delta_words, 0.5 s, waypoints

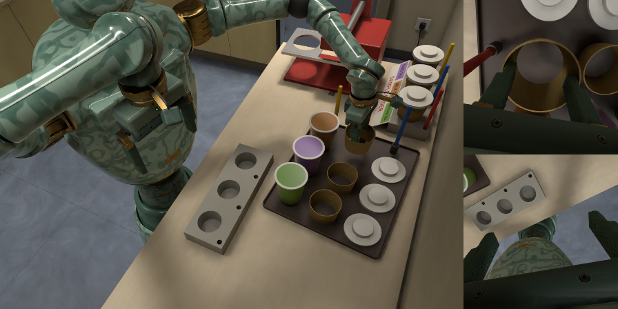R -166 467 419, 0 100 0, -67 0 -75, 110. L 292 811 721, 8 100 -5, -59 1 -80, 57. Base. Camera 936, -8 77 64, 99 11 0

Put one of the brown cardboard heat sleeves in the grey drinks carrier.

R right 0 L left 50 up 95 near 15 tipaway 0 open 2 B500500500
